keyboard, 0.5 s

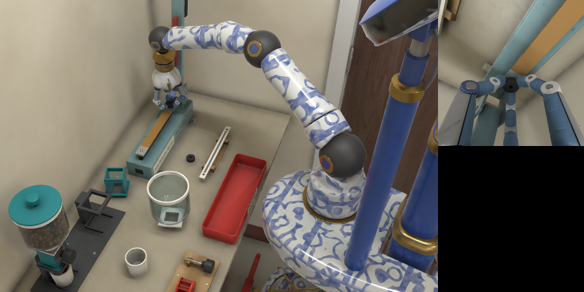R -169 1132 1329, 2 100 6, -97 0 25, 22, tips 0 -19 147, 15 10 146, -17 9 146. Base. Camera 2022, -1 71 71, 100 1 0

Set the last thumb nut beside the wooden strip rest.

> d1 r2 k3 q37 x15 index 2 -1 1
